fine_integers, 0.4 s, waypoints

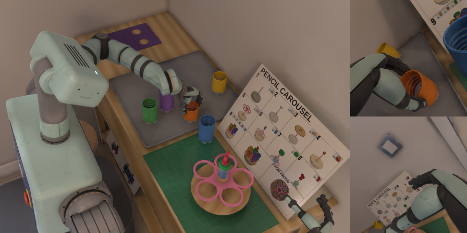R 495 -402 367, 24 97 -7, 90 -25 -37, 81, tips 13 -10 103, 18 89 104, 3 90 105. L 541 181 72, 1 -4 -100, -97 -25 0, 51, tips 13 -7 105, 18 -70 105, 4 -71 105. Base. Camera 49 -641 1116, 30 58 -75, 89 -45 1
49482,-40245,36718,-15612,-8001,-10831,8060,1260,-1035,10330,1784,8898,10428,339,8962,10529,54120,18071,7221,24611,-19076,555,5111,1258,-705,10453,1790,-7003,10532,372,-7149,10525,0,0,0

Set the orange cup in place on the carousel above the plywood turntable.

49478,-40241,36725,-15613,-8003,-10831,8060,1258,-1031,10331,1785,8896,10429,337,8961,10529,50965,15273,10768,23789,-20080,523,3501,1279,-1033,10457,1790,-6602,10532,371,-7100,10519,-2,0,0
